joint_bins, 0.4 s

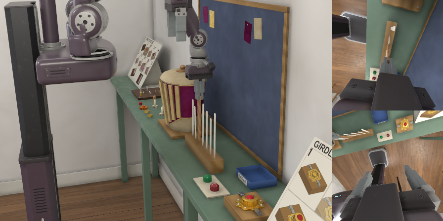R joints 15 2 -5 133 0 50 -15, 314 -260 525, 0 0 -100, 0 -100 0, 94. L joints -19 51 22 81 0 26 112, 471 44 239, -1 0 -100, 100 4 -1, 4. Torso joints 934. Base. Camera -20 -1634 726, 20 93 -30, 98 -22 -3

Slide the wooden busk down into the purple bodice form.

128 128 128 128 128 128 128 255 128 92 125 151 128 143 128 0 128 128 128 128
